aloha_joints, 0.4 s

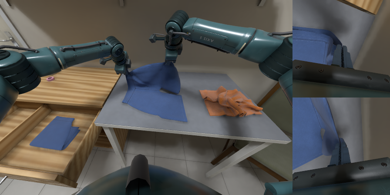R joints 104 26 -91 77 -107 81 -29, 640 -147 389, 54 -9 -84, 83 -13 55, 3. L joints 99 18 -99 64 79 -62 -48, 685 86 312, 54 -8 -84, 83 -13 55, 3. Torso joints 301. Base. Head -3 41. Camera 113 -4 608, 75 -4 -66, -5 -100 0
[1.730, 0.307, -1.732, 1.119, 1.375, -1.084, -0.831, 0.03, 1.822, 0.462, -1.595, 1.351, -1.875, 1.416, -0.513, 0.02, 0.301, 0.000, 0.000, 0.000, -0.052, 0.722]

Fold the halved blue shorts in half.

[1.759, 0.412, -1.796, 1.365, 1.275, -1.037, -0.644, 0.01, 1.821, 0.557, -1.617, 1.650, -1.957, 1.445, -0.306, 0.02, 0.300, 0.000, 0.000, 0.000, -0.051, 0.722]
